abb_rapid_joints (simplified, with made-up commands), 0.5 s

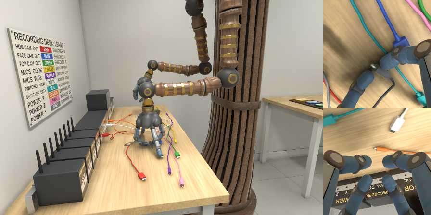R joints -23 -22 28 120 11 -75 -31, 498 -328 130, 43 0 -90, 78 50 37, 33, tips 0 -27 179, 26 0 179, 0 26 179, -26 0 179. L joints -10 -8 10 98 2 -91 11, 468 255 4, -1 0 -100, -98 -21 1, 22, tips 0 20 161, 146 0 157, 0 -21 163, -146 0 157. Torso joints 600. Base. Camera 536 1170 436, -14 -96 -25, -99 15 -3
T_ROB_R: MoveAbsJ [-23.5,-22.1,28.1,120.5,10.6,-75.3,-31.0], v10, fine, tool0;
T_ROB_R: g_MoveTo 33.3;
T_ROB_R: Set_thumb [0.0,-26.6,178.7];
T_ROB_R: Set_index [26.1,-0.1,179.1];
T_ROB_R: Set_middle [-0.1,26.3,178.9];
T_ROB_R: Set_ring [-26.0,0.3,179.0];
T_ROB_L: MoveAbsJ [-9.5,-8.1,10.2,97.9,1.7,-90.5,11.4], v10, fine, tool0;
T_ROB_L: g_MoveTo 21.8;
T_ROB_L: Set_thumb [0.0,20.0,161.0];
T_ROB_L: Set_index [145.7,0.1,157.5];
T_ROB_L: Set_middle [0.2,-21.4,163.0];
T_ROB_L: Set_ring [-146.4,0.2,157.2];
Set_torso [600.1];
Set_base [0.0,0.0,0.0];

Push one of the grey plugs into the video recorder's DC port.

T_ROB_R: MoveAbsJ [-23.5,-21.9,28.2,120.5,10.6,-75.5,-31.0], v10, fine, tool0;
T_ROB_R: g_MoveTo 33.4;
T_ROB_R: Set_index [26.2,-0.1,179.0];
T_ROB_R: Set_middle [0.0,25.6,179.2];
T_ROB_R: Set_ring [-25.2,-0.1,178.6];
T_ROB_L: MoveAbsJ [-9.5,-8.5,10.1,97.4,1.6,-89.0,11.5], v10, fine, tool0;
T_ROB_L: g_MoveTo 6.4;
T_ROB_L: Set_thumb [0.0,14.2,162.9];
T_ROB_L: Set_index [146.7,0.1,157.5];
T_ROB_L: Set_middle [0.2,-11.7,163.1];
T_ROB_L: Set_ring [-146.4,0.3,157.2];
Set_torso [599.1];
Set_base [0.1,0.0,0.0];
